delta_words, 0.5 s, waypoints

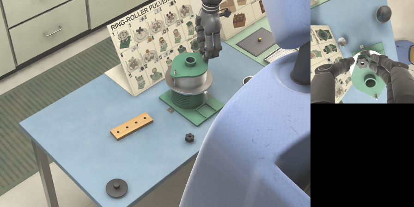R 203 1149 1417, 0 100 0, 34 0 -94, 42, tips 0 -33 177, 15 32 178, -15 32 178. Base. Camera 1360, 1 71 70, 100 -1 0

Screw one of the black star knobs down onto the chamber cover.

R left 2 ccw 55 open 1t500500500i500500500m500500500 B500500500
